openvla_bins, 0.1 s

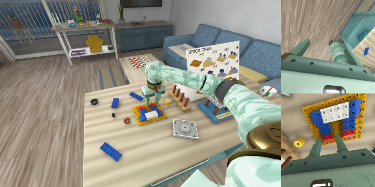R 65 53 637, 0 74 67, -94 22 -25, 44. L -553 123 186, 0 74 67, 83 -37 41, 110. Base. Camera 1279, 0 -74 -67

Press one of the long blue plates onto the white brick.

128 125 125 128 128 128 103 128 128 128 128 128 128 255 128 128 128
